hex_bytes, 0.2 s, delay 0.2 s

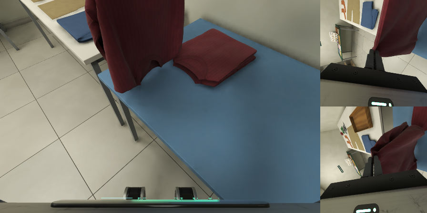R 56 80 559, -53 64 56, 44 77 -47, 4. L -119 80 390, -53 64 56, 44 77 -47, 3. Base. Head 0 56. Camera 1263, 0 83 56, 100 0 0

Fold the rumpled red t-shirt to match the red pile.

800800800800800800FFF7F87F1802800800800FFF800800800800800
